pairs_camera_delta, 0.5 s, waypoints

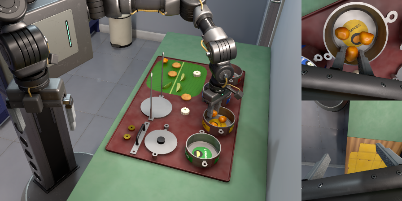R -247 57 715, 0 77 64, 100 -1 2, 110. L 250 48 1207, -1 77 64, -77 41 -49, 28. Base. Camera 867, 1 -77 -64

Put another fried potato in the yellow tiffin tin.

R: position x=+0 y=+0 z=+0 | L: position x=+0 y=+23 z=+19 rotation rx=+0.0 ry=+0.3 rz=-0.3 grip=+15
